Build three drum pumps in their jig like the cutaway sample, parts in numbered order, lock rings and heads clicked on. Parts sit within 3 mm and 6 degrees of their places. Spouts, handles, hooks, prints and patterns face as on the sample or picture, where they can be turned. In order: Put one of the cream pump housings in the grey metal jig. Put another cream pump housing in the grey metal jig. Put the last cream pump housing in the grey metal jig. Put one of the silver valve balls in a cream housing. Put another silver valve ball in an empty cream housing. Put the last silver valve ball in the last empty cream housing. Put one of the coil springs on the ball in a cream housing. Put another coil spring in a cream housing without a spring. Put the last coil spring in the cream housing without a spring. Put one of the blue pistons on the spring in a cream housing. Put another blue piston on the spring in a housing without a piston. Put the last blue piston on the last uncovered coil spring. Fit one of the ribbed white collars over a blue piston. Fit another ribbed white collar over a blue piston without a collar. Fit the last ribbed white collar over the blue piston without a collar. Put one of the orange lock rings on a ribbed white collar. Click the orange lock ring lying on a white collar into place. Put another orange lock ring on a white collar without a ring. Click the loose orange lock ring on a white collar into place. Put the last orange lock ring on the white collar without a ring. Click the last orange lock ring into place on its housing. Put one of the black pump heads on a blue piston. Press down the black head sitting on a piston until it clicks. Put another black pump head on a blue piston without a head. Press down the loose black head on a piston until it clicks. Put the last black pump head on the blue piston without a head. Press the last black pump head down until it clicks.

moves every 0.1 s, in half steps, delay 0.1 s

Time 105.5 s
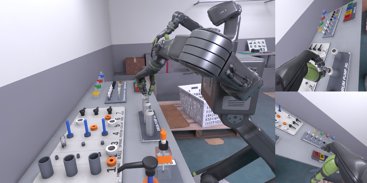C519 R539522538500600500401499515096t515488623i521606624m504606625r487607622l472604602e626506562 L508562433500600500576500435014t515468624i524439626m507439625r490459561l478460555e534511340

hold
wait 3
L498500499
hold
hold
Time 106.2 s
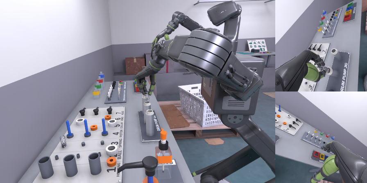C519 R539522538499600500401499515096t515488623i521606624m504606625r487607622l472604602e626506562 L507563433500600500576500435014t515468624i524439626m507439625r490459561l478460555e534511340

hold
L498504499
L498510499
L498518499
L499524497
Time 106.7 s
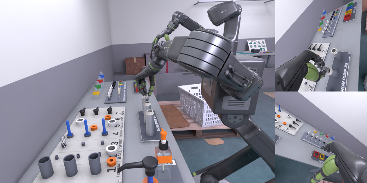C519 R539522538499600500401499515096t515488623i521606624m504606625r487607622l472604602e626506562 L507564433500600500576500435014t515468624i524439626m507439625r490459561l478460555e533512340

L501532498
L501534498
L501522498
hold
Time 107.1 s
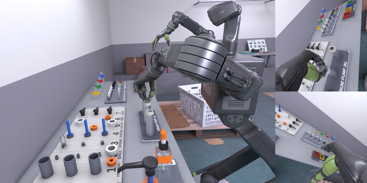C519 R539522538500600500401499515096t515488623i521606624m504606625r487607622l472604602e626506562 L507571433500600500576500435014t515468624i524439626m507439625r490459561l478460555e532515340

hold
hold
Lt500498500i500501500
L498496499t499500500i500501500m500501500
Lt500502500i500498500m500498500
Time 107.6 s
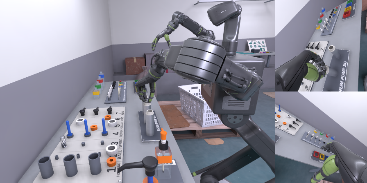C519 R539522538500600500401499515096t515488623i521606624m504606625r487607622l472604602e626506562 L507571433500600500576500435015t515468625i524439626m507439625r490459561l478460555e532515340

Lt500504500i500496500m500495500
Lt501508500i500491500m500491500r500500501l500500501
L499496497t501506500m500493500r500500502l500500502
L487482491500498500500i500495500l501501503
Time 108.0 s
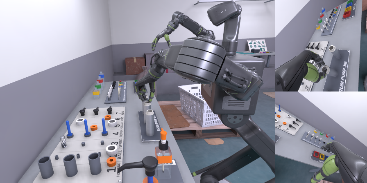C519 R539522538500600500401499515096t515488623i521606624m504606625r487607622l472604602e626506562 L507571433500600500576500435026t515474625i524433626m507433625r490459562l478460556e532515340

L467470480500496500500i500499500r500500502
L440470467500494500500r500500502l500500502
L418476457500494500500r500500502l500500501e510508485
L407486452500492500500r500500502l500500501e505510489
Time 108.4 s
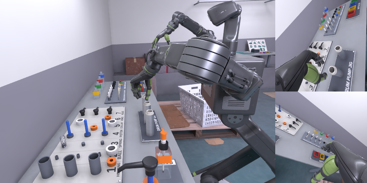C519 R539522538499600500401499515096t515488623i521606624m504606625r487607622l472604602e626506562 L497566428500600500578500438031t515476625i524431626m507430625r490459564l479461559e534516337

L403492451502492501500e499514494
L406500454500492500500e493514500
L405500451499492502500e489514505
L407504452499492502500e486512510
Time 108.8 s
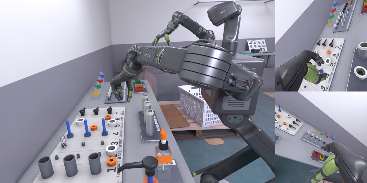C519 R539522538499600500401499515096t515488623i521606624m504606625r487607622l472604602e626506562 L476564418501600500582499443031t515476625i524431626m507430625r490459566l479461559e533519337

L407506452502492501500
L407510452502492501500
L407514452499490502500
L408516455499490502500
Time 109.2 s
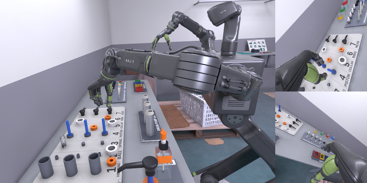C519 R539522538499600500401499515096t515488623i521606624m504606625r487607622l472604602e626506562 L454566407501600500585500448031t515476625i524431626m507430625r490459566l479461559e528523341

L408520455499492502500
L409526453499492502500e465522544
L410532454501492503500e464526550
L416542456501492503500e462536556
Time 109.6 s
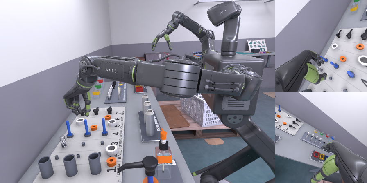C519 R539522538500600500401499515096t515488623i521606624m504606625r487607622l472604602e626506562 L434572398501600500588499453031t515476625i524431626m507430625r490459566l479461559e520528351

L425552461499494502500
L447566474499496502500
L470572484501496503500
L488556492
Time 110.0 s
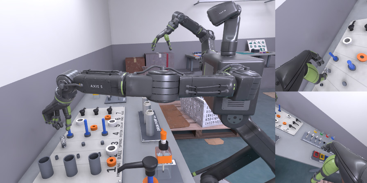C519 R539522538500600500401500515096t515488623i521606624m504606625r487607622l472604602e626506562 L419585391500600500590500457031t515476625i524431626m507430625r490459566l479461559e513539363

L498536499
L503518499500500500500
hold
hold
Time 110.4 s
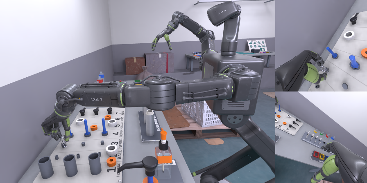C519 R539522538500600500401499515096t515488623i521606624m504606625r487607622l472604602e626506562 L418593390500600500590500457031t515476625i524431626m507430625r490459566l479461559e513542363

hold
hold
hold
L503496499
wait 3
Lt500494500i500506500m500505500
L502498497
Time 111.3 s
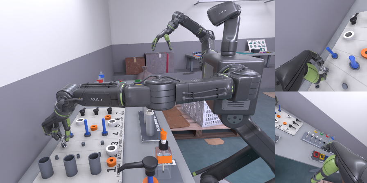C519 R539522538500600500401500515096t515488623i521606624m504606625r487607622l472604602e626506562 L418592391500600500590500457029t515475625i524432626m507431625r490459566l479461559e513541363

Lt500494500i500507500m500505500
Lt500495500i500507500m500505500
L503498499t500495500i500507500m500505500
Lt500495500i500507500m500505500
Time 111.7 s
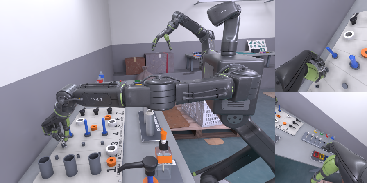C519 R539522538500600500401500515096t515488623i521606624m504606625r487607622l472604602e626506562 L419592390500600500590500457015t515469625i524440626m507438625r490459566l479461559e513541363

Lt500500499i500501499m500505500
Lt500496499i499505499m500501500
Lt501492498i499505498m500502499r500500499l500500499
Lm500501499r500500497l500500498
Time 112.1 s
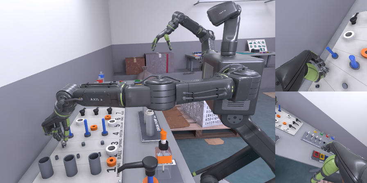C519 R539522538500600500401500515096t515488623i521606624m504606625r487607622l472604602e626506562 L419592390500600500590500457014t515469625i524441626m507440626r490459566l479461559e513541363

L503488499l501500497
L503470499r500500497
L509448504
L523432516r500499498l500499498e513454477
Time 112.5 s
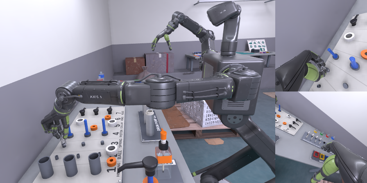C519 R539522538500600500401500515096t515488623i521606624m504606625r487607622l472604602e626506562 L419587391500600500590500457013t515468625i525441626m507440626r490459562l479461556e514539362

L540426530
L560436543
L572448553
L577458557
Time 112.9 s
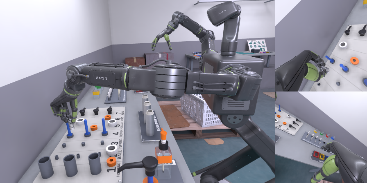C519 R539522538500600500401500515096t515488623i521606624m504606625r487607622l472604602e626506562 L431573400499600500590501457013t515468625i525441626m507440626r490459561l479460555e519527352

L580464561
L581470562e524458482
L582472565e517462492
L583474563e515468496
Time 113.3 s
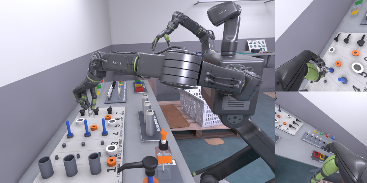C519 R539522538500600500401500515096t515488623i521606624m504606625r487607622l472604602e626506562 L448566413499600500590501457013t515468625i525441626m507440626r490459561l479460555e524519348

L581478562m499503499e512470501
L581482562
L583484563
L584486566500500500500
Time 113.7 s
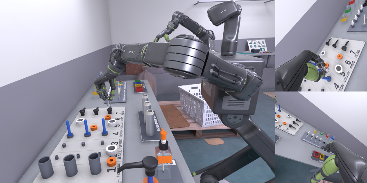C519 R539522538500600500401500515096t515488623i521606624m504606625r487607622l472604602e626506562 L467563427500600500590500457013t515468625i525442626m506440626r490459561l479460555e526513349

L582486565
L583488563e502466533
L583490563e502462540
L581494562e499466545
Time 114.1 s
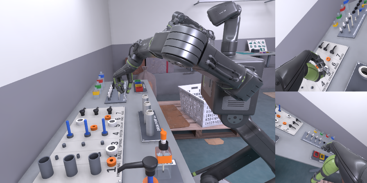C519 R539522538500600500401500515096t515488623i521606624m504606625r487607622l472604602e626506562 L485561441499600500590500457013t515468625i525442626m506440626r490459561l479460555e527506356

L583496563e497468551
L581500562e496470555
L570504554e498476554
L553510540
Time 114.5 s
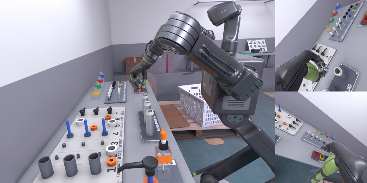C519 R539522538500600500401499515096t515488623i521606624m504606625r487607622l472604602e626506562 L502561455500600500590500457013t515468625i525442626m506440626r490459561l479460555e526499367

L533510522
hold
hold
hold
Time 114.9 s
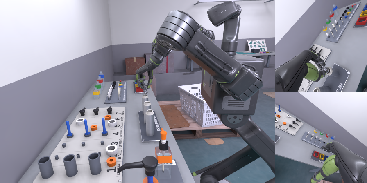C519 R539522538500600500401499515096t515488623i521606624m504606625r487607622l472604602e626506562 L506562458500600500590500457013t515468625i525442626m506440626r490459561l479460555e526498371

L501500498
L501502498
L498508496
L496514495
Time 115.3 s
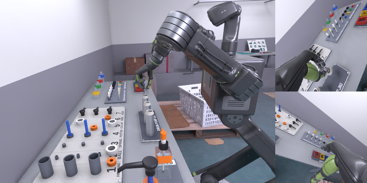C519 R539522538500600500401499515096t515488623i521606624m504606625r487607622l472604602e626506562 L506563458500600500590500457013t515468625i525442626m506440626r490459561l479460555e526499371

L498522496
L499528497
L501534498
L501528498
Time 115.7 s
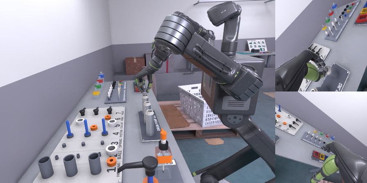C519 R539522538500600500401499515096t515488623i521606624m504606625r487607622l472604602e626506562 L506570458500600500590500457013t515468625i525442626m506440626r490459561l479460555e524502372

L501512498
L501502498
hold
hold
hold
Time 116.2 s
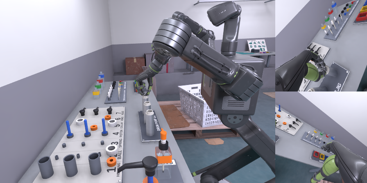C519 R539522538500600500401499515096t515488623i521606624m504606625r487607622l472604602e626506562 L506572458500600500590500457013t515468625i525442626m506440626r490459561l479460555e523502372

L499498497
hold
L499498497
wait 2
L499498497t501497499i499502499m500501499
Lt499500500i500501500m500501500
Lt500502500i500498500m500498500
L501496498t500504500i500496500m500495500
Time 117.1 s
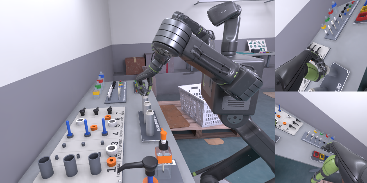C519 R539522538500600500401499515096t515488623i521606624m504606625r487607622l472604602e626506562 L506572457500600500590500457014t515470625i525441626m506440626r490459561l479460555e523503372

Lt500508499i500488499m500490499r500500501l500500501
L499496494t500506500i499490500m500493500r500501503l500501502
L488486485t500502500i499494500l500501503e507492486
L476472472500504500500i499500500r500501503
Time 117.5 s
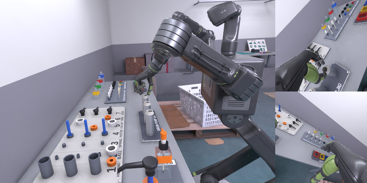C519 R539522538500600500401499515096t515488623i521606624m504606625r487607622l472604602e626506562 L505571457500600500590500457031t514476625i524431626m506431625r491459563l479460556e524502370

L456468454500508500500l500500502
L441474437500510500500r500500502l500500502
L433480428500510500500
L430484429500510500500
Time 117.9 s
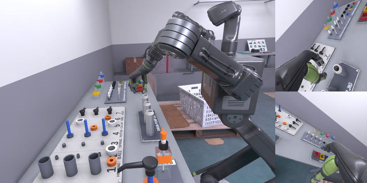C519 R539522538499600500401499515096t515488623i521606624m504606625r487607622l472604602e626506562 L494565446500600500588500452029t515475625i524432626m506431626r491460565l478461559e526506356

L430490429500512500500e515528445
L431496427500512500500e515530450
L429500426500512500500e510534456
L431506427500510500500e506534466
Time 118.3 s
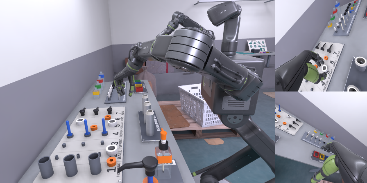C519 R539522538499600500401499515096t515488623i521606624m504606625r487607622l472604602e626506562 L478563431500600500583500445029t515475625i523432626m506431626r491460566l478461560e529513345

L431514430500510500500e505534472
L435524432500512500500e500536478
L440538438501510503500
L449554447499508502500
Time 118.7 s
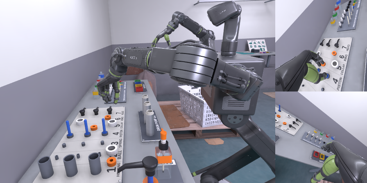C519 R539522538500600500401499515096t515488623i521606624m504606625r487607622l472604602e626506562 L463568416500600500579500438029t515475625i523432626m506431626r491460566l478461560e529521340

L468566464500506500500
L485568483
L496554495
L503532499
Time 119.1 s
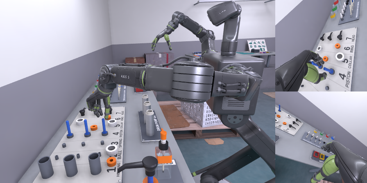C519 R539522538500600500401500515096t515488623i521606624m504606625r487607622l472604602e626506562 L457582410501600500576500436029t515475625i523432626m506431626r491460566l478461560e527529339

L503514499
L503502499
hold
hold
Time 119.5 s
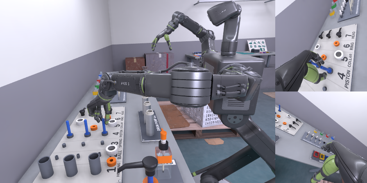C519 R539522538500600500401500515096t515488623i521606624m504606625r487607622l472604602e626506562 L457585410500600500577500436029t515475625i523432626m506431626r491460566l478461560e527529339

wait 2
L501478498t501495499i500502499m500502499e503482502
L503462499t501489497i500506498m500505498r500500498l501500498e502480504
L502478501t501495499i500503500m500502500r499500500l501500500
L503506499t501490498i500505500m500504499r499500498l500500498
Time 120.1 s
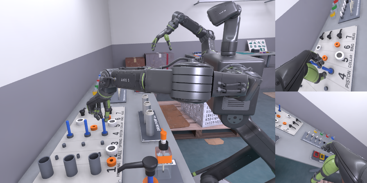C519 R539522538500600500401500515096t515488623i521606624m504606625r487607622l472604602e626506562 L457580410500600500577500436019t516468623i524435624m506434624r491460565l479461559e528527339

L501520498t501486496i499507499m500507498r500500497l500500497
L501522498t499505501i500498500m501500500r500500501l500500501
L503514499
L503506499t499514503i501494501m500495502r500500502l500500502
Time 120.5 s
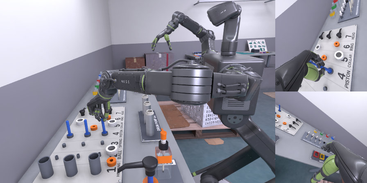C519 R539522538500600500401500515096t515488623i521606624m504606625r487607622l472604602e626506562 L457585410500600500577500436011t516463622i523438625m506437624r490460564l479461558e527529339

Lt500506501m500498501r500500501l500500501
hold
Li500501500
Lt500499500
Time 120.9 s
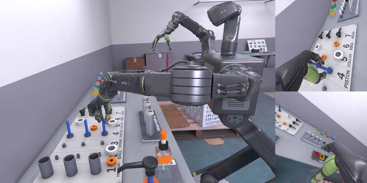C519 R539522538500600500401500515096t515488623i521606624m504606625r487607622l472604602e626506562 L457585410500600500577500436024t515473624i524434625m506434625r490460566l478461560e527529339

hold
hold
hold
hold
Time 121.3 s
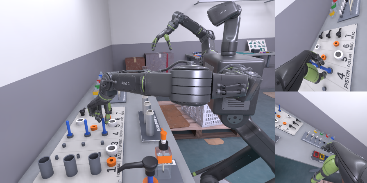C519 R539522538500600500401500515096t515488623i521606624m504606625r487607622l472604602e626506562 L457585410500600500577500436023t515472624i524435625m506434625r490460566l478461560e527529339

hold
L500498500t500496500i500504500m500505500
L499498502
Lt500496500i500504500m500505500
Lt500496500i500505500m500505500
Lm500505500
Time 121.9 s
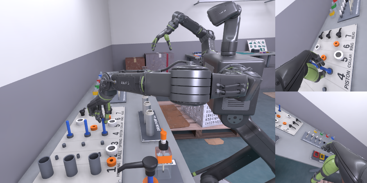C519 R539522538500600500401500515096t515488623i521606624m504606625r487607622l472604602e626506562 L457585410500600500577500436013t515467624i524439625m506440625r490460566l478461560e527529340

Lt500496500i500505500m500505500
Lt500496500i500505500m500505500
Lt500496500i500505500m500505500
Lt500501500i500505500m500500499
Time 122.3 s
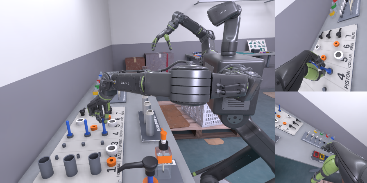C519 R539522538500600500401500515096t515488623i521606624m504606625r487607622l472604602e626506562 L457585410500600500577500436006t515465625i524445626m507445626r490460566l478461560e527529340

L501498498t500495498i499502499m500503498
Lt501487496i498504498m499506497r500500498l501500498
L501496498t502481493i498505497m499508496r500500497
L501480498t501486496i499505498m499506498l501500497
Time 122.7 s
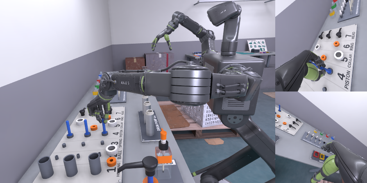C519 R539522538500600500401500515096t515488623i521606624m504606625r487607622l472604602e626506562 L457585410500600500577500436003t516463624i524445625m506445625r490460564l479461558e527529340

L506462499i499506498m500507497r500500497l501500497
L526452498r500500497
L550446497i498507497l501500498e528474476
L571442495r500500497l500500498e538472468
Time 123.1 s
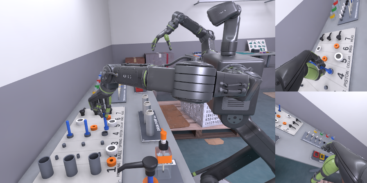C519 R539522538500600500401500515096t515488623i521606624m504606625r487607622l472604602e626506562 L462576410500600500577500436003t516463624i524445626m507445626r490460561l479461555e530525337

L585442495t500487495l500500498e544476462
L591448494t501485494i498508497m499508496r500499497l500500498e543486464
L594450496t501483494m499509496l500499498e545488465
L594452496t501483494i498509497e546490468
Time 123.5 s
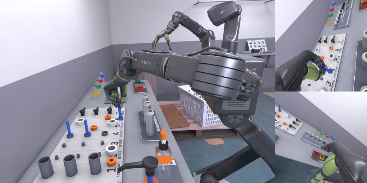C519 R539522538500600500401500515096t515488623i521606624m504606625r487607622l472604602e626506562 L481564409499600500577501436002t516462624i524445625m506445625r490460558l479461553e540521328

L594454496r499499498e543492471
L597460495l500499499
L592466496
L574480497r500498499l500499499
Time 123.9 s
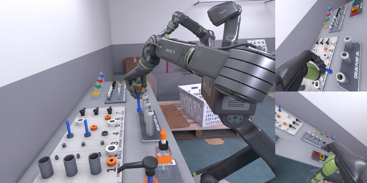C519 R539522538500600500401499515096t515488623i521606624m504606625r487607622l472604602e626506562 L502555408499600500577501436002t516462624i524446625m506446626r490459556l478459551e550520322

L550496497
L526502498
Lt500486495i498508497m500508496l500499500
Lt500489496i498506497m500506497
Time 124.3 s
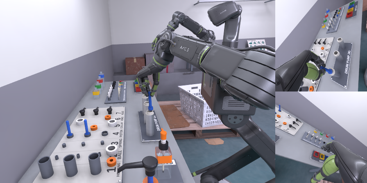C519 R540522538499600500401499515096t515488623i521606624m504606625r487607622l472604602e626506562 L509555407500600500577500436002t516463624i524446625m506446626r490457556l478459551e552522320

hold
hold
hold
hold
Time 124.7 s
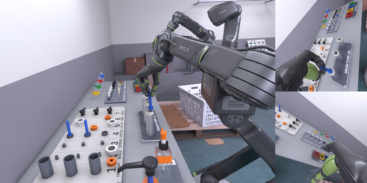C519 R539522538499600500401499515096t515488623i521606624m504606625r487607622l472604602e626506562 L509555407500600500577500436003t516463624i524445625m507446626r490457556l478458551e552521320

L499498502
Lt500487496
L500500500i498507498m499507497
Lt500486495
Lm499507496
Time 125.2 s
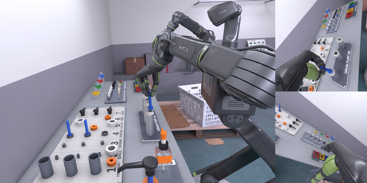C519 R539522538499600500401499515096t515488623i521606624m504606625r487607622l472604602e626506562 L509555408500600500577500436003t515463624i523445625m506446626r490457556l478458551e552521320

L500500500499500504500i499508497
L501506498498500511500
L501510498498500511500
L500512500
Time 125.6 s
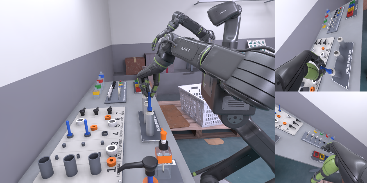C519 R539522538499600500401499515096t515488623i521606624m504606625r487607622l472604602e626506562 L509557407495600499576503436002t515463624i524446625m506446625r490457556l478458551e553522320

L498510499
hold
hold
hold
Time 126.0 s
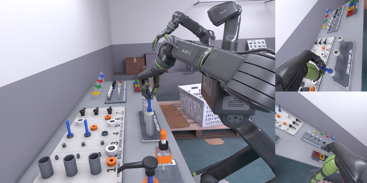C519 R540522538499600500401499515096t515488623i521606624m504606625r487607622l472604602e626506562 L508558407494600499576504436002t515462624i524446625m506446625r490457556l478458551e552523320

L500518500
L500534500
L501540498t501485494i497508496m500508496e502508497
L499538497t501483494i497509496m500509496
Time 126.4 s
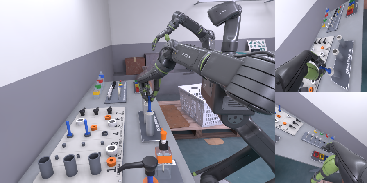C519 R540522538499600500401499515096t515488623i521606624m504606625r487607622l472604602e626506562 L509563407494600499576504436002t515463624i524446625m506446625r490457556l478458551e553524319

L498526499
hold
hold
hold
